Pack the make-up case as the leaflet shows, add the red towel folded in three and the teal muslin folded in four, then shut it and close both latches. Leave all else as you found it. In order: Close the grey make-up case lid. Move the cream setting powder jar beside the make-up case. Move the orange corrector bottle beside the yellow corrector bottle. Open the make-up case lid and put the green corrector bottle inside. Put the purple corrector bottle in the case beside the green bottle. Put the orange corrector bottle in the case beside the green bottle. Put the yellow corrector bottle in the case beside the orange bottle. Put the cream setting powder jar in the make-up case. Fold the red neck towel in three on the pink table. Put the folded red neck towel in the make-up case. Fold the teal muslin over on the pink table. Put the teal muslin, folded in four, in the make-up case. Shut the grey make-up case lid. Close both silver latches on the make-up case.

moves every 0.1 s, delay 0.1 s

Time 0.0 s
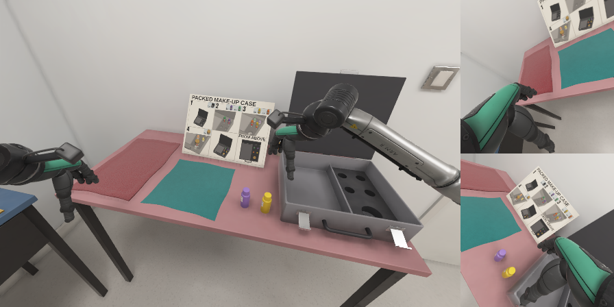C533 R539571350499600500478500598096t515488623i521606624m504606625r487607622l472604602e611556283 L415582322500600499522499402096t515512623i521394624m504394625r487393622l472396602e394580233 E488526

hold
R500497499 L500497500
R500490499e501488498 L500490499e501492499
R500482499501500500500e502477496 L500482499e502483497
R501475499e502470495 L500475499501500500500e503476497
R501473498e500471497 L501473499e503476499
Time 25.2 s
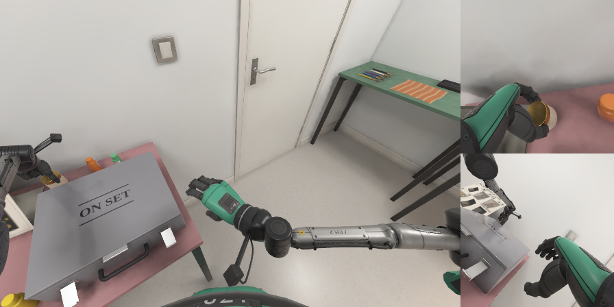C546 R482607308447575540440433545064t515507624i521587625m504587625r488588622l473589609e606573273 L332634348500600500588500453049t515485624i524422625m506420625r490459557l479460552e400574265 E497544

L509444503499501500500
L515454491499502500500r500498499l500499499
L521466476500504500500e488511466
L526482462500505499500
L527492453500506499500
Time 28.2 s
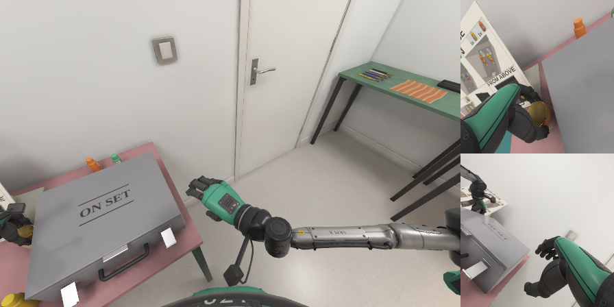C546 R482607308447574540440433545064t515507624i521587625m504587625r488588622l473589609e606573273 L346640297500600500572500431052t515487625i524420625m506419626r490457556l478458551e409593209 E497544

L500473500t500506500i500494500m500495500r500501501l500501501e491493496
L500454500t500508500i500492500m500493500r500501502
L502445505500501500500t500506500m500495500r500502506l500501504
L503448513r500501504l501503505
L506465530499502499500r500503505l501501506
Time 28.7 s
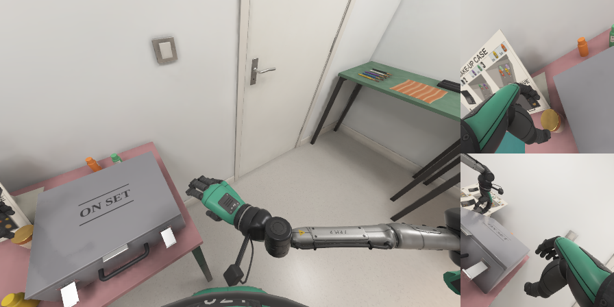C546 R482607308447574540440433545064t515507624i521587625m504587625r488588622l473589609e606573273 L346621298500600500572501430067t515494625i524412625m506412626r490459560l478460553e405590208 E497544

L508483547499503499500r500502503
L509495556500504500500r500501503l500499503
L510498557500503500500r500500502
L510499556501503500500
L510499557501503500500r500499501
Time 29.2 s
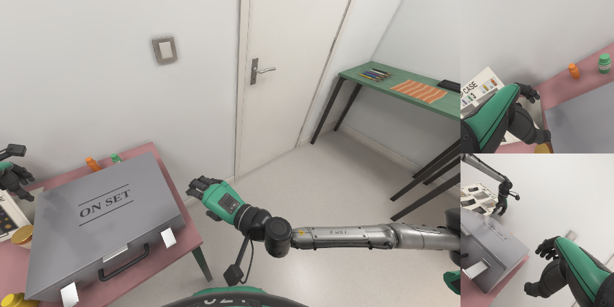C546 R482607308447575540440433545064t515507624i521587625m504587625r488588622l473589609e606573273 L350614323500600499568499427068t515495625i524412625m506412626r490461564l478460559e396585226 E497544

L510500557501504500500r500499501l501501501
L511501557501504500500r500499501
L511502558501503500500
L511502557501503500500
L510509552501503501500
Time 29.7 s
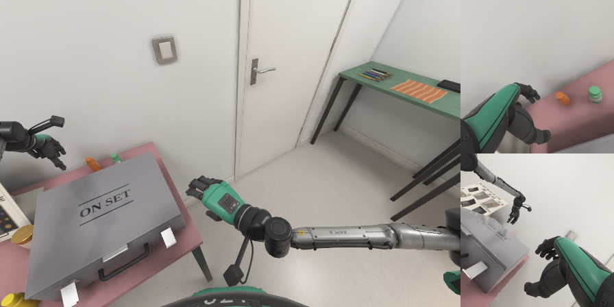C546 R482607308447574540440433545064t515507624i521587625m504587625r488588622l473589609e606573273 L355614353501600499564499423068t515495625i524412625m506412626r490460566l479461560e396579252 E497544

L509518543501503501500
L507528527
L504533512
L502524503
L501509501
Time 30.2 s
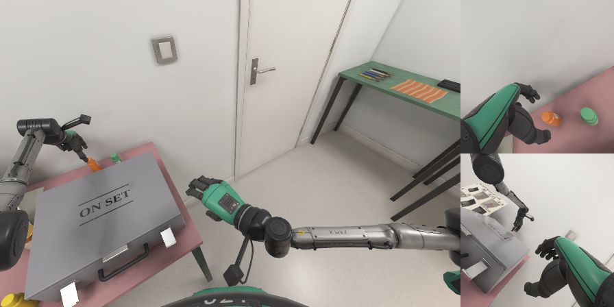C546 R482607308447574540441433545064t515507624i521587625m504587625r488588622l473589609e606573273 L357626368500600499561499421068t515495625i524412625m506412626r490460566l479461560e404573271 E497544

hold
hold
hold
hold
L499508500t500496500i500505500m500505500
